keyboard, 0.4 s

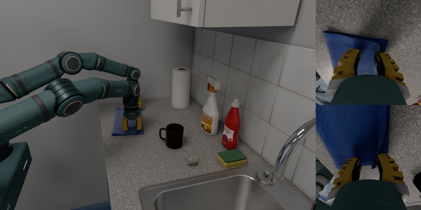R -119 526 920, 0 100 4, 99 0 11, 36. L -137 526 1163, 0 100 0, 99 0 12, 36. Camera 561, 0 41 91, 100 -1 0

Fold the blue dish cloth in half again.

R> d8 r33 s3 e1 x3 L> d4 r30 w1 e9 z4
